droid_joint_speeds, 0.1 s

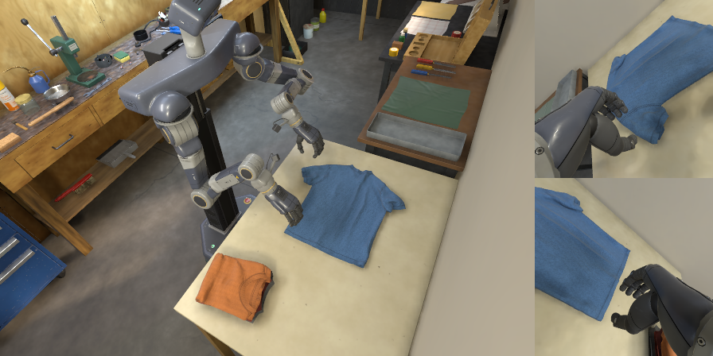R joints 21 13 -28 118 1 -92 8, 458 -177 917, 2 0 -100, 100 0 2, 42, tips 15 18 124, 21 75 125, 4 75 126, -12 76 122, -28 78 109. L joints 56 53 -103 131 17 -92 69, 383 129 918, 2 0 -100, -100 -1 -2, 42, tips 15 -18 124, 21 -75 125, 4 -75 125, -13 -76 122, -28 -78 109. Torso joints 591. Base. Camera 811 -729 1859, -41 53 -75, 85 51 -10

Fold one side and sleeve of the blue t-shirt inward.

[-0.02, 0.02, 0.03, 0.01, 0.01, -0.04, 0.00, 0.56, 0.000, 0.000, 0.000, 0.000, 0.000, 0.000, 0.000, 0.000, 0.000, 0.000, 0.000, 0.000, 0.000, 0.000, 0.000, -0.02, 0.01, 0.05, 0.01, 0.03, -0.03, -0.01, 0.56, 0.000, 0.000, 0.000, 0.000, 0.000, 0.000, 0.000, 0.000, 0.000, 0.000, 0.000, 0.000, 0.000, 0.000, 0.000, -0.090, 0.000, 0.000, 0.00]
